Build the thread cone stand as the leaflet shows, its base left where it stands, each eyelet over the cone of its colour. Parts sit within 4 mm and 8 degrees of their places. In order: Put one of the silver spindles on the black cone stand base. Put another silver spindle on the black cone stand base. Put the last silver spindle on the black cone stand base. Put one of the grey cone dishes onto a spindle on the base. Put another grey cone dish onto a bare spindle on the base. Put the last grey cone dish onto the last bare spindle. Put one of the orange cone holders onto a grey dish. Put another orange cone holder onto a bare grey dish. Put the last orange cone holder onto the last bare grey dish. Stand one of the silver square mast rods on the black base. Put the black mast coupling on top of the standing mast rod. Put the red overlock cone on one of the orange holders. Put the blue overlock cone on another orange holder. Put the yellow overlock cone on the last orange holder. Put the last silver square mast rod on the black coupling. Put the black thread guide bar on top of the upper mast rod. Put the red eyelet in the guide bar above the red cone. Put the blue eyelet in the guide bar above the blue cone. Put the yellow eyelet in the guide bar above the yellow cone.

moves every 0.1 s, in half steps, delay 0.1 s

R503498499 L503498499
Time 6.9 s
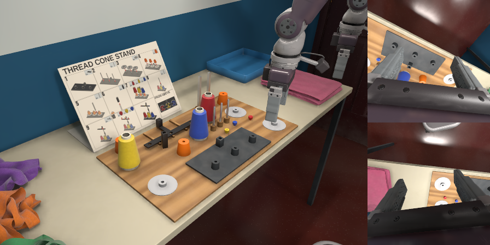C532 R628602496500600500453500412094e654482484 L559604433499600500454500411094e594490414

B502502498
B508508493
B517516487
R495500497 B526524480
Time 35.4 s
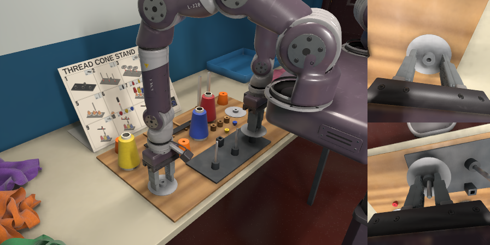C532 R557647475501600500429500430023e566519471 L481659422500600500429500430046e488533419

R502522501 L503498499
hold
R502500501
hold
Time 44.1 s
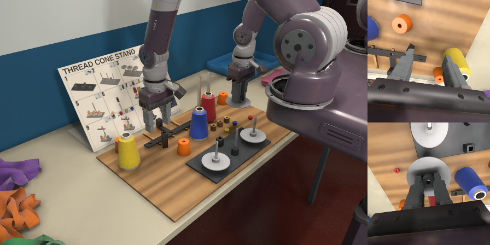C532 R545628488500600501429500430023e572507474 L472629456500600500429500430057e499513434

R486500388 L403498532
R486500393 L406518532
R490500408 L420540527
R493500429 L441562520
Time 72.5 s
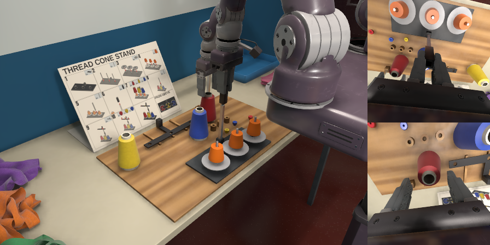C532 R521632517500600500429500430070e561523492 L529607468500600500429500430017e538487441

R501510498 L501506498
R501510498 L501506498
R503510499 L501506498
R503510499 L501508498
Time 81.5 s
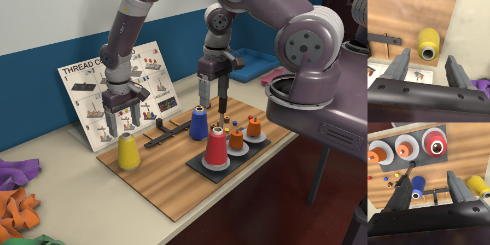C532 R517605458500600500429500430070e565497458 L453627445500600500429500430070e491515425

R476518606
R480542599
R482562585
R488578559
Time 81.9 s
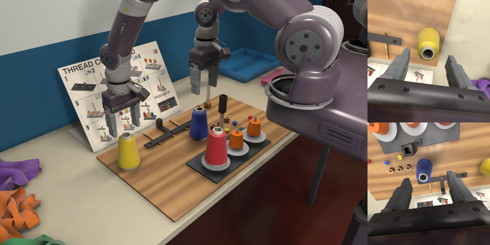C532 R513611480500600500429500430070e560506470 L453627445500600500429500430070e491515425

R496580536
R500566518
R501542507
R504518502
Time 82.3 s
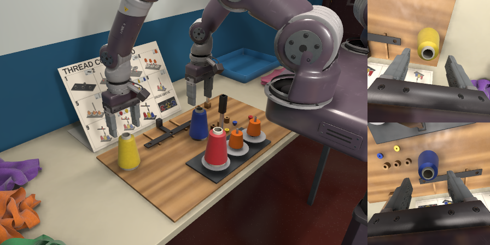C532 R511626487500600500429500430070e555517473 L453627445500600500429500430070e491515425

hold
hold
R502500501
hold
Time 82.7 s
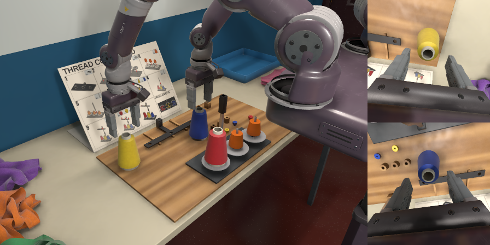C532 R511627487500600500429500430070e555517473 L453627445500600500429500430070e491515425

R502506501 L502504501
R504520502 L504520502
R505536503 L504536502
R504544502 L504544502
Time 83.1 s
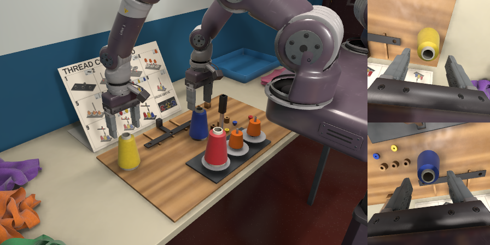C532 R511629487500600500429500430070e555519474 L453629445500600500429500430070e490516425

R502542501 L502540501
R503532499 L503530499
R503520499 L503518499
L503508499
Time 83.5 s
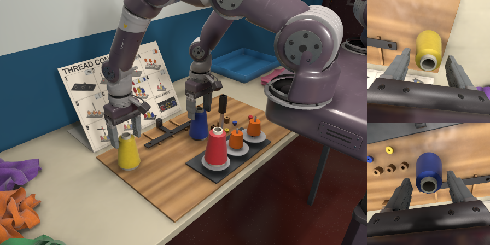C532 R511639487500600500429500430070e553527474 L453638445500600500429500430070e488525426

R504500500
hold
hold
R503498499500500500476
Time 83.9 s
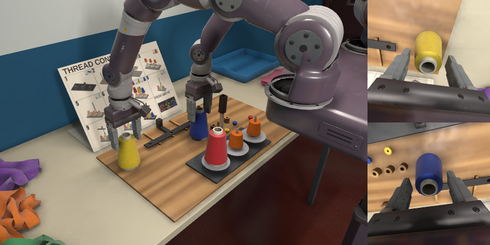C532 R511640487500600500429500430070e553527474 L453639445500600500429500430070e488525426

hold
hold
hold
R504490502
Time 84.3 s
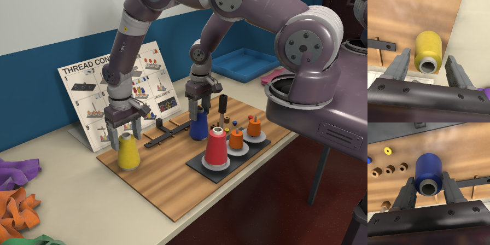C532 R511639487500600500429500430051e553527474 L453639445500600500429500430070e488525426

R508468502
R520446505
R544430511 L504496500
R567424513
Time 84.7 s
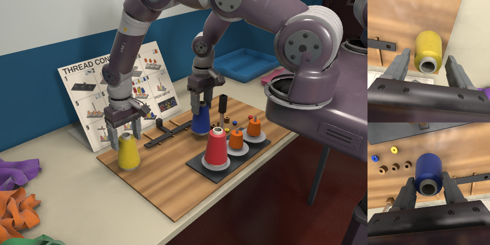C532 R515630488499600500429500430051e557517475 L453639445500600500429500430070e488525426

R584428511
R593436502
R596440492
R595444480
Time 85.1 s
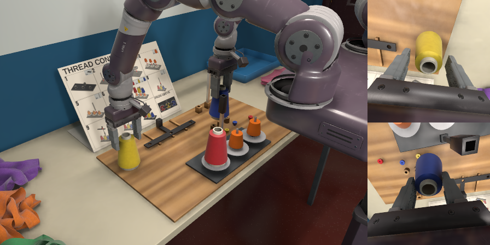C532 R534616489499600500429500430051e569500475 L453639445500600500429500430070e488525426

R594444468
R589448460
R582460452
R569480452
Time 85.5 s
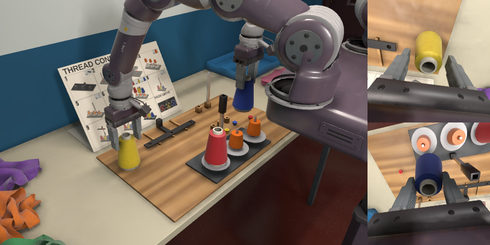C532 R552606480499600501429500430051e582487469 L453639445500600500429500430070e488525426

R545504464
R523516480
R510512494498500499500
hold
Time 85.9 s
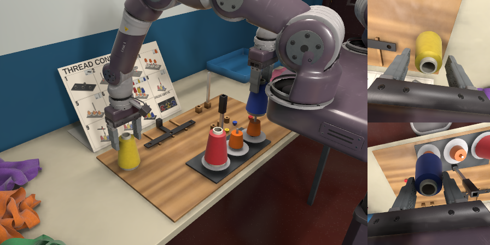C532 R557608475500600500429500430051e584487467 L453639445500600500429500430070e488525426

R503498499
hold
R503504499
R502518501
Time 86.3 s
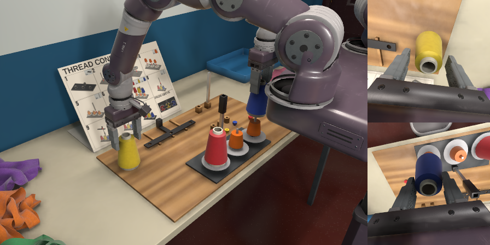C532 R558609475500600500429500430051e583487467 L453639445500600500429500430070e488525426

R502534501
R502546501
R502550501
R504552500
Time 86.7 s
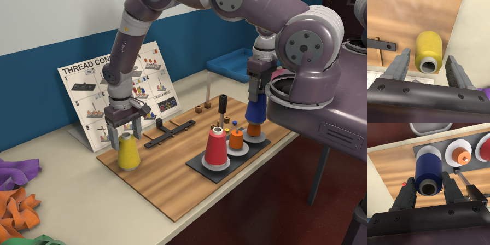C532 R557618475500600500429500430051e577494469 L453639445500600500429500430070e488525426

R504550500
R503544499
R503536499
R503524499
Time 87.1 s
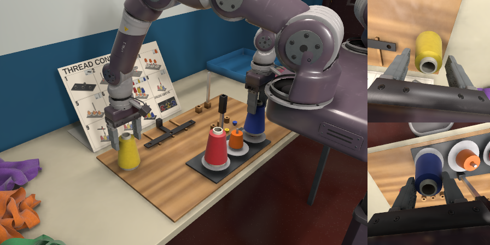C532 R557629475500600500429500430051e571503470 L453639445500600500429500430070e488525426

R503514499
R502504501
hold
hold
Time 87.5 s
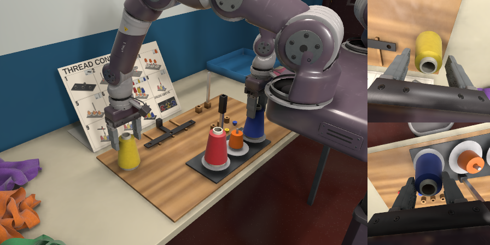C532 R557631475500600500429500430051e570505471 L453639445500600500429500430070e488525426

R503498499500500500517 L503498499500500500475
hold
hold
hold
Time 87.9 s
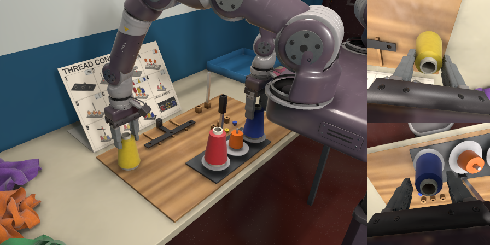C532 R557631475500600500429500430068e570505471 L453639445500600500429500430052e488525426

L502496501
R503482499 L503478499
R502460501 L507454499
R496444512 L526430497
R491440527 L547414496
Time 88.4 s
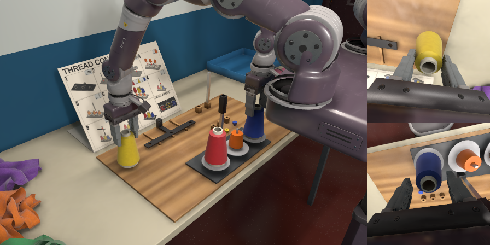C532 R557625476500600500429500430068e574499470 L454633445500600500429500430052e491517426

R477452551 L567412495
R463472575 L580422495
R453488590 L589434497
R451496594 L595440498
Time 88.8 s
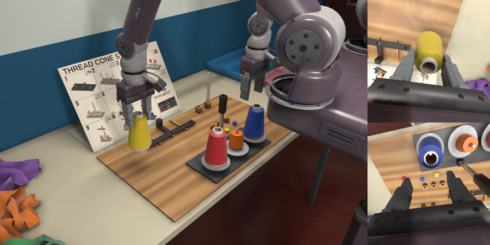C532 R551617488500600499429500430068e576496478 L468616444499600501429500430052e502498424

R452500592 L602446497
R452500592 L605450496
R452498592 L606454499
R451498594 L608456502
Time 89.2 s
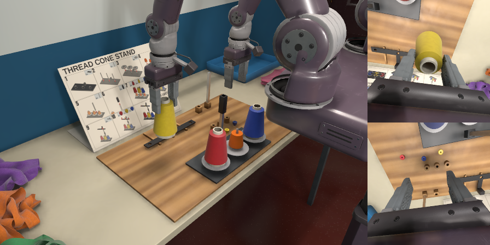C532 R542616506500600499429500430068e573500486 L486607444499600501429500430052e513488423

R451500594 L608460507
R451500594 L606464511
R454500589 L608468516
R457500581 L609474519499500497500
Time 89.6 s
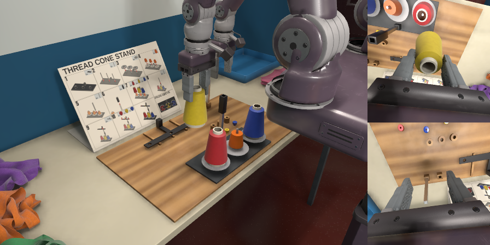C532 R531616528501600499429500430068e569512498 L511598446499600501429500430052e532477422

R466500564 L607486527
R477500542 L603502536499500497500
R487500522 L587528536
L568552534
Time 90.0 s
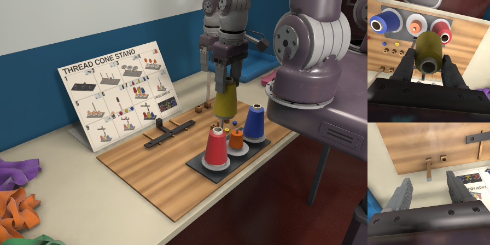C532 R525616541501600500429500430068e567519503 L533596452499600500429499430052e544477427

L539554524
L518546509
L506528501
hold
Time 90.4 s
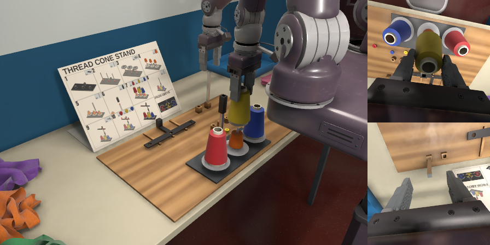C532 R524616541500600500429500430068e567519503 L540607457500600500429500430052e545484436

hold
hold
R500516500499500502462 L500514500499500502500
R500536500 L500530500
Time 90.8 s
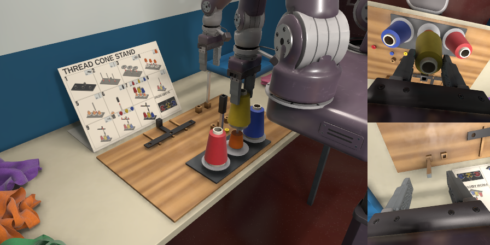C532 R524616541500600500429500430067e567520503 L540608457500600500429500430052e545485438

R502548501 L502544501
R503550499 L503552499
R501550498 L502556496
R502544496 L502552496
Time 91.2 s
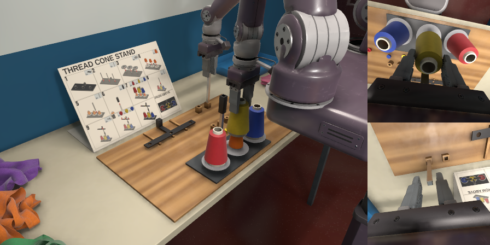C532 R524627542500600499429499430030e565529505 L540618457500600499429499430052e543494445

R502536496 L502548496
R501524498 L502540496
R501510498 L501528498
L501516498
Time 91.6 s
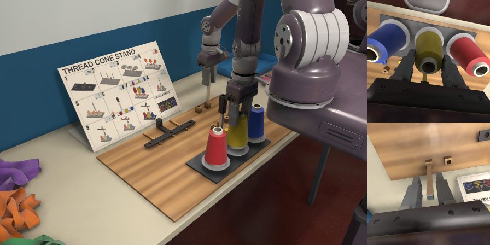C532 R524634541500600500429499430030e565533505 L540628457500600499429500430052e542502449

R502498496 L502506496
Le504504479
Le504504479
Le504502479
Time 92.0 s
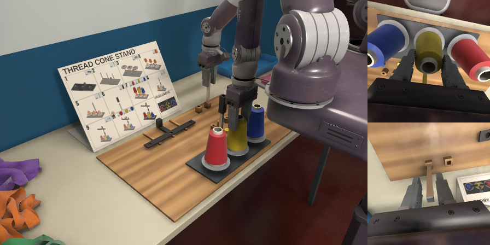C532 R524634541500600500429499430030e565533505 L540630457500600500429500430052e542504450

Le504502479
Le504502479
L499498497
R499498497 Le502504479
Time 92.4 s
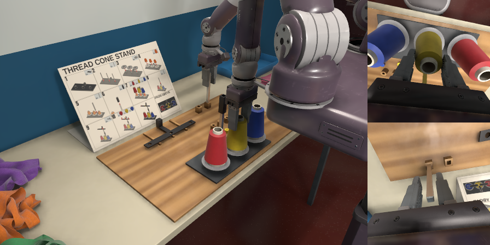C532 R524634541500600500429499430030e565533505 L540630457500600500429500430052e542504450

L499500497
Le504504479
Le504504479
Le505504480
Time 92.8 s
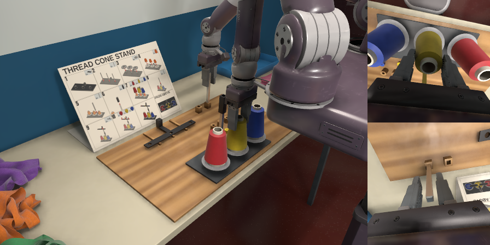C532 R524634541500600500429499430030e565533505 L540630457500600500429500430052e542504450

hold
hold
R502498496500500500470 L502500496500500500516
hold
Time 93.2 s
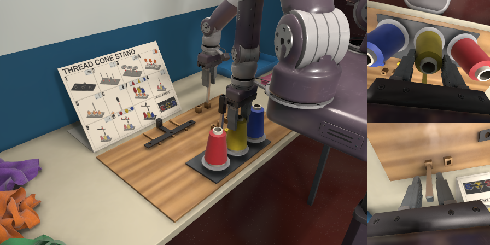C532 R524634541500600500429499430030e565533505 L540630457500600500429500430052e542504450

hold
hold
R501486498 L501486498
R501468498 L501462498
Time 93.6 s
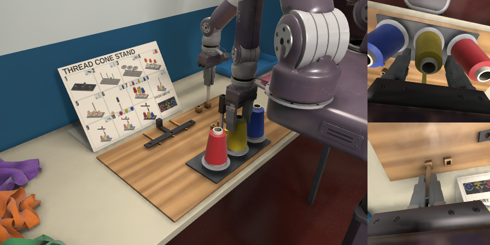C532 R524634541500600500429499430009e565533505 L540630457500600500429500430068e542503450

R499450497 L498436499
R501440494 L493418501
R503430481 L476410504
R504418460 L452414507
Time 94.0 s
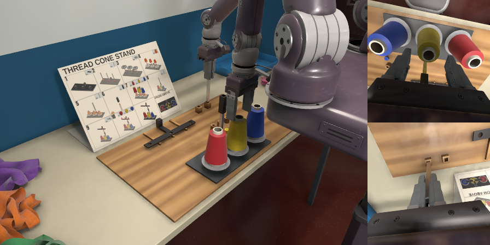C532 R524624540499600500429499430009e566522503 L539616457500600500429500430068e542489440

R503412439 L424436514
R505418422 L404470517
R509428411499500497500 L394500521
R510434404 L392522520
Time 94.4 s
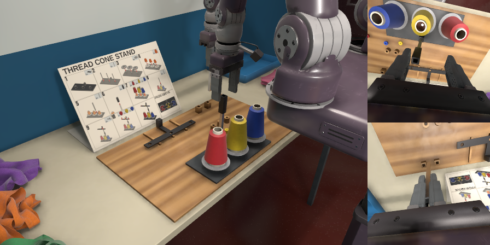C532 R525607527499600501429500430009e569504492 L522605461501600500429501430068e533486435

R510438400 L392536520
R511442398 L397542518
R510444395 L402550518
R510448395 L404558517
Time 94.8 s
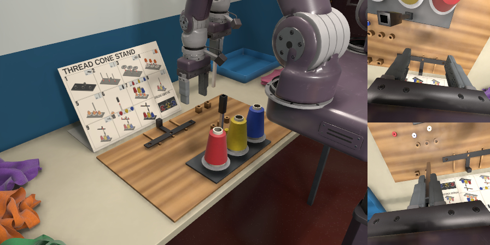C532 R526594506499600501429500430009e574491479 L500613465501600499429500430068e518497439

R509448397 L417568514
R510448395 L432576511
R511450396 L454572506
R511456401 L477558502
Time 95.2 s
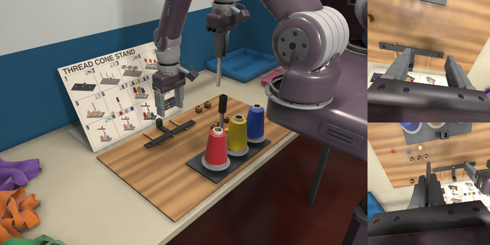C532 R527583485499600501429500430009e581482467 L483628468501600499429500430068e507513442

R510474418 L493536501
R507498445 L500514500
R504510469
hold
